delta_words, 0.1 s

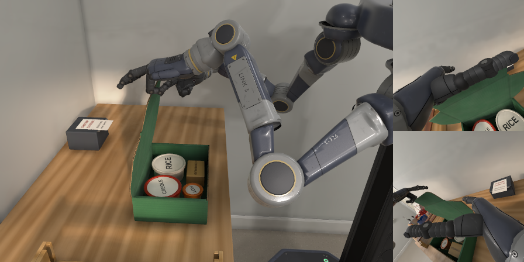R -23 379 953, 9 26 -96, -100 0 -9, 96, tips 96 -13 89, 24 129 111, 5 135 117, -9 33 68, -19 34 61. L -96 301 717, -32 93 17, 94 33 -4, 96, tips 123 -11 37, 24 -128 112, 4 -135 117, -10 -32 66, -20 -33 62. Base. Camera 608, 1 48 88, 100 -2 0

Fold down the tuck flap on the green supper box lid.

R left 2 down 1 tipaway 0t507503493i500500500m500500500r500500499l501500500 L right 10 down 28 tipaway 1 cw 1 tipleft 4t500500500i500497497m500500500r501498504l501500501 B500500500
